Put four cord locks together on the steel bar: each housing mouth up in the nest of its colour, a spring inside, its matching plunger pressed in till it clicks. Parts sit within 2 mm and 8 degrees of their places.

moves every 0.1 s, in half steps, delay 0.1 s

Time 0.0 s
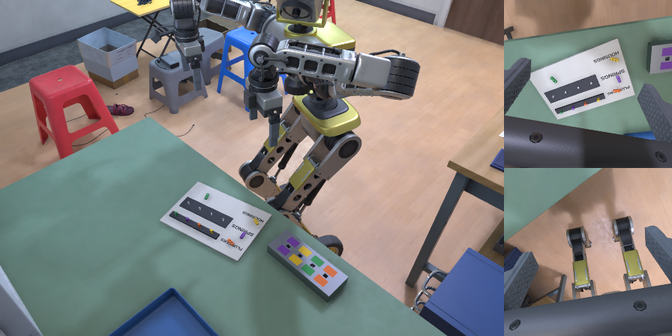C543 R459661517500600500461500592110e452624587 L510661452500600500539500408110e581616440

hold
B505500503
B517500511
B533501521
L497502497 B546501529
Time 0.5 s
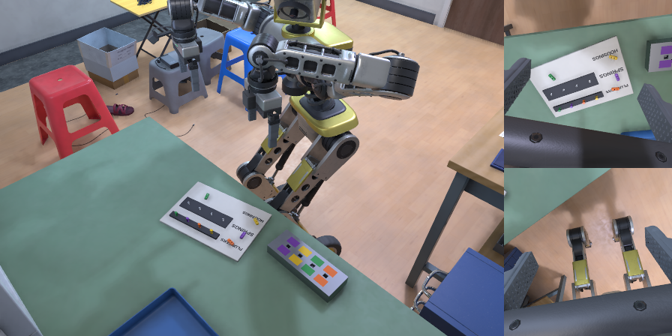C543 R456661514500600500459500591110e449624584 L509660449500600500541500409110e580616439

R497502497 B554501533
B554501533
B547502529
B534501522
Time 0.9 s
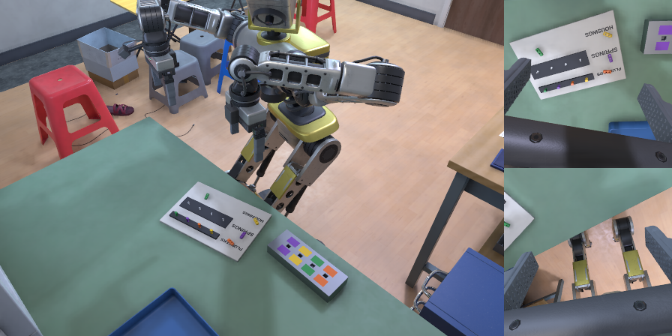C543 R440662495500600500451500587110e428624566 L499661436500600500549500413110e571616433

B518500512
B504500507
B498500514
B498500529
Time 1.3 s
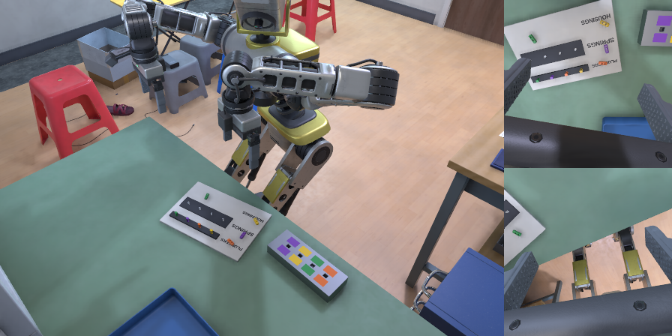C543 R436661488500600500447500585110e418624556 L497661432500600500553500415110e568616430

B500500544
B500500557
R501500499 L503500500 B500500566
L503500500 B500500571
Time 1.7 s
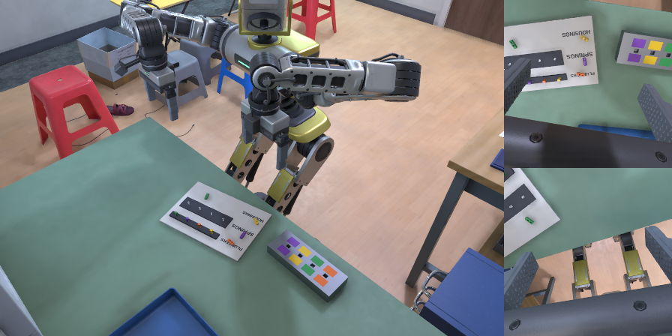C543 R445661477500600500436500577110e418624544 L513661429500600500564500423110e582616437

R501500499 B501500573
B501500573
B500500569
B500500561
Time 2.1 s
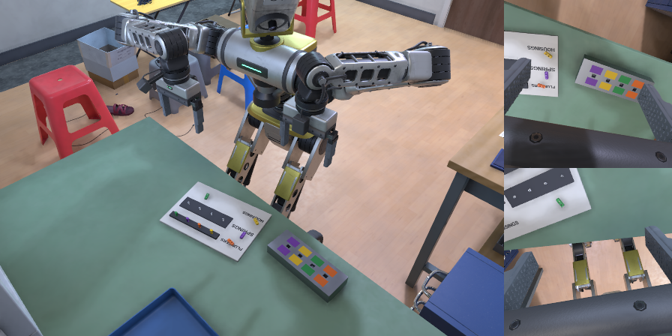C543 R461661461500600500421500561110e420624521 L538661430500600500579500439110e603616452

B500500550
B500500536
R499500501 B500500522
L497500500
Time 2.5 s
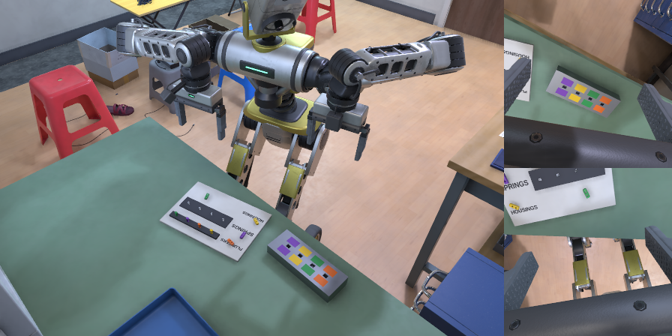C543 R472661454500600500413500550110e424624506 L553661433500600500587500450110e616616466

R497500500
R497500500
hold
hold
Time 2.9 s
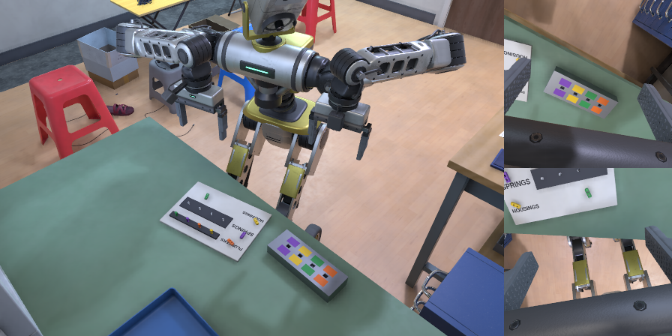C543 R472661454500600500413500550110e425624505 L553661434500600500587500451110e617616467

hold
R492500509500504500500 L500500500500500500460
R480500519500508500500 L500500500500500500460
R461500537500516500500 L500500500500500500460
R445500555500524500500 L500500500500500500460
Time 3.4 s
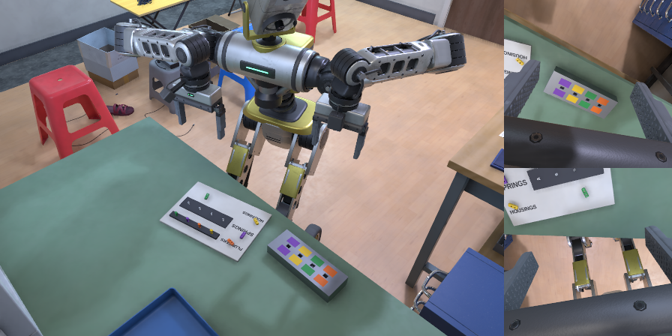C543 R471661456500600500415500552110e422624507 L553661434500600500587500451078e617616467

R432500568500528500500 L500500500500500500460
R427500574500530500500 L499500501500500500460
R424500577500532500500e442502588 L500500500500500500460
R424498577501532501500e451490601 L500500500500500500460
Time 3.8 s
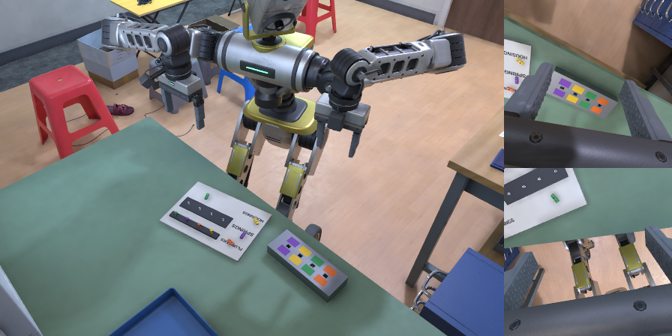C543 R457662469500600499426500568110e409626520 L553661434500600500587500451069e617616467

R424498577503532500500e458496602 L500500500500500500484
R424500574501532499500e462512598
R424500574500532500500e466524596
R426500576501532501500e473528595 L500500500
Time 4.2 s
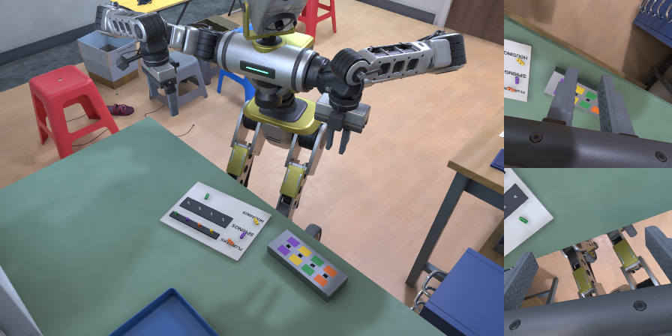C543 R441661486500600500445501583110e400626542 L553661434500600500587500451022e617616467

R430500571501530501500e483530587
R438500562503526500500e489528577
R454500545500518500500
R473500527500512500500
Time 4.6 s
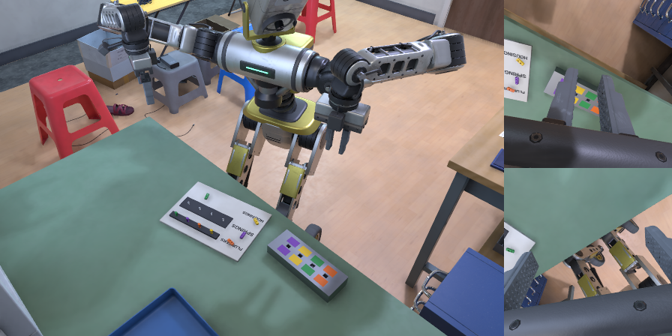C543 R426661501500600500464500593110e396632561 L553661434500600500587500451022e617616467

R486500512
R496500502501502501500
R500500500
hold
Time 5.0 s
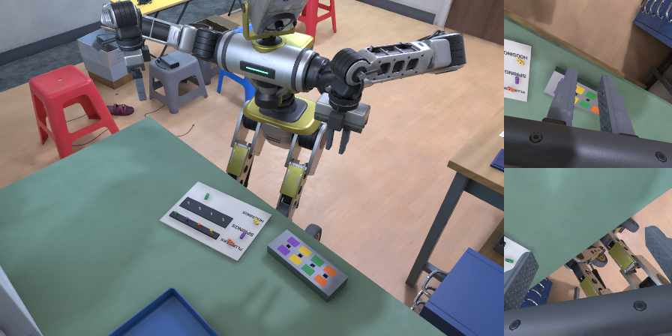C543 R422662505500600500470500595110e395634566 L553661434500600500587500451022e617616467

hold
L499500499
L498504493497504503500
L495506487493508505500
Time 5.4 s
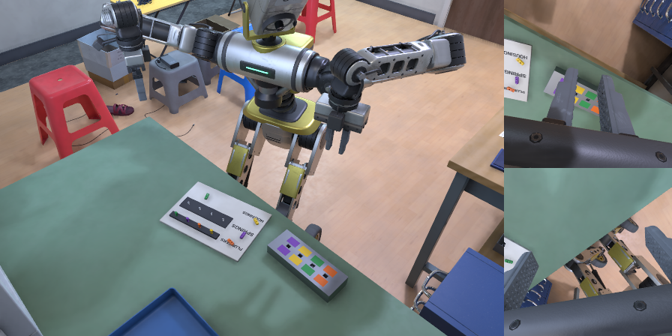C543 R422662505500600500470500595110e396634566 L553661433500600500587500450022e616616467

L493510480489512509500e510512501
L490512472485516511500e511514502
L487516467482520514500e513520501
L484516461478524515500e514526499
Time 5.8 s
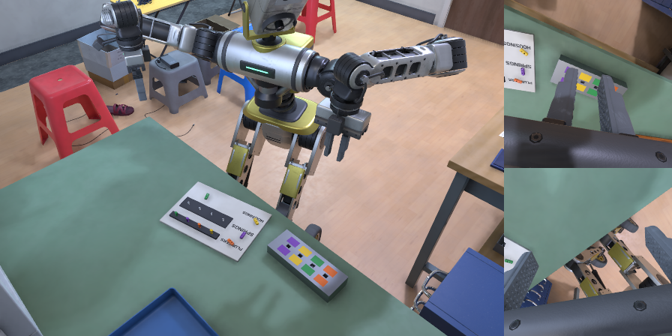C543 R422662505500600500470500595110e395634566 L552663428492599492581501442022e618618467

L479514454472530515500e517530499
L476512449467534516500e518536498
L472510445461538516500e520544496
L466504442457540518500e520548496
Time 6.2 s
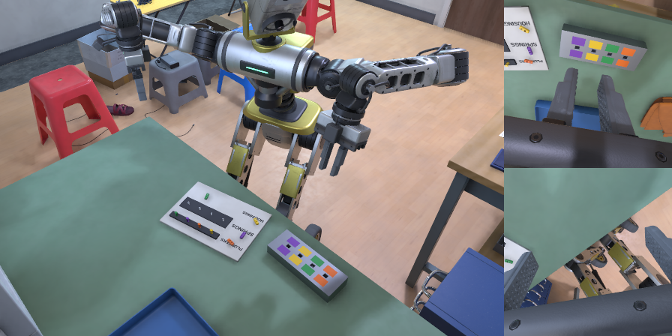C543 R422661505500600500470500595110e395634566 L547666418477594474566496425022e622625467

L462498438450542517500e517550496
L457490437443544515500e515558495
L453480438437546516500e514564494
L449468443430544515500e509572490
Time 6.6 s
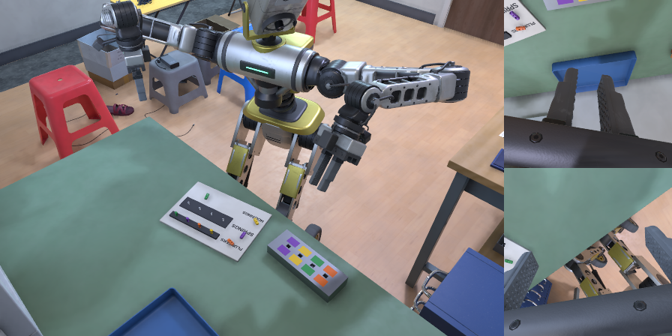C543 R422662505500600500470500595110e395634566 L538665405455575452541470414022e625635466

L446458446426540513500e506576487
L445452453421538512500e496578480
Re500500500 L446448462420534511500e491578481
L445444474418530510500e485578478
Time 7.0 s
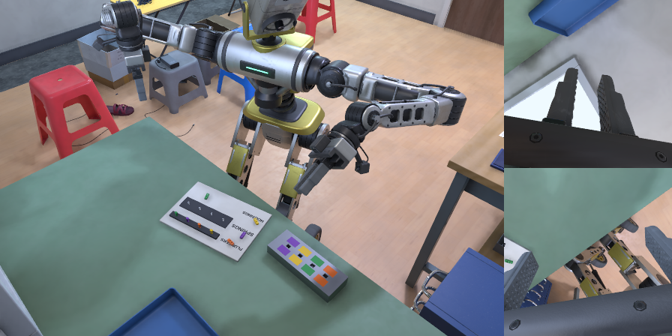C543 R422662505500600500470500595110e395634566 L527656395432538438522430433022e626650463

L437438489416528510500e472578472
L432442506414526508500e469572472
L429446525413526507500e462566471
L421452545411526506500e452564467
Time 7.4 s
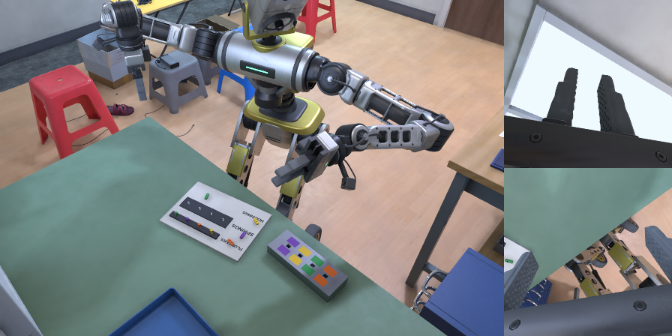C543 R423662505500600500470500595110e395634566 L513644394418495443518403482022e621666457

L415456566410528507500
L409464588410530507500
L409476606411532506500e433538461
L411492619412534504500e430530461
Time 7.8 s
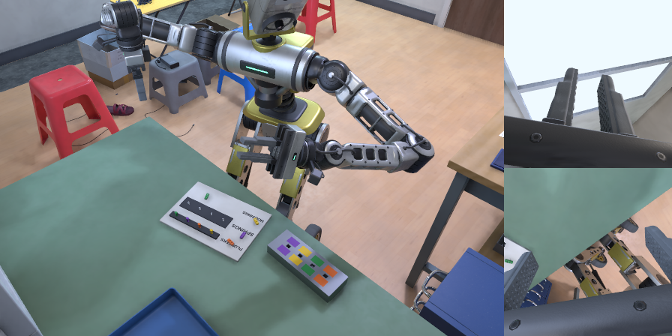C543 R422662505500600500470500595110e395634566 L495635410410462477526413541022e609678450

L415514626415536501500e430516461
L421534625416538497500e432504462
L428558621420540490500e430492464
L436580609424542482500e433484466
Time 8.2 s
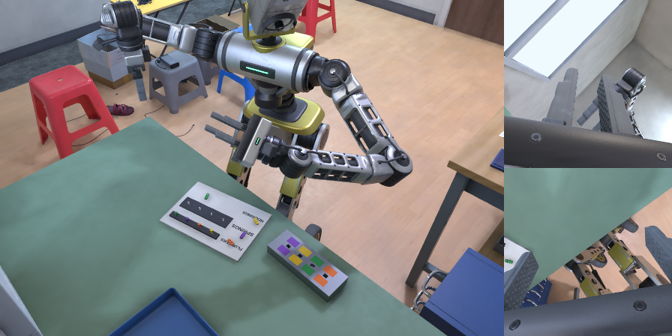C543 R422661505500600500470500595110e395634565 L477639436411463527543451576022e594682441

R500500500 L446600595427542477500e435476468
L458616576428538469500e438468470
L471626552429536462500e442464474
L486630528431532457500e445460477
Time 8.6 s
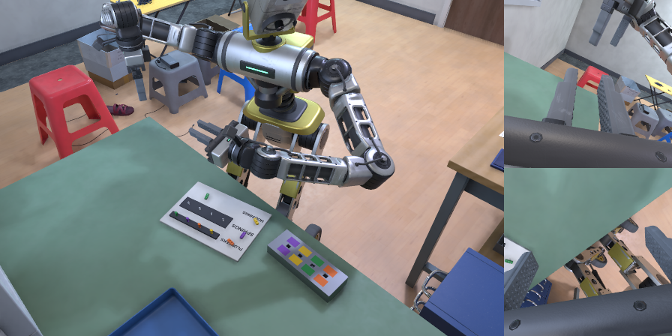C543 R422661505500600500470500595110e395634565 L466662455422504562561484578022e580678435

L497630503434528454500e445456480
L509622481435526452500e450456484
L519610461437522451500e451456488
L528596442437516451500
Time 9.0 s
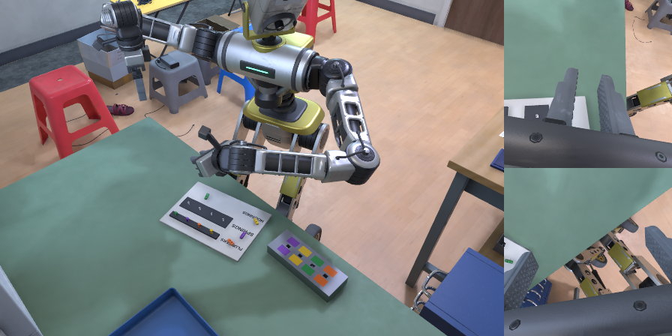C543 R422661505500600500470500595110e395634565 L467688455446558562574497567022e568669431

L535576429441512452500
L539558419444508455500
L540540415447504457500e466460499
L541522416450500460500e467464500
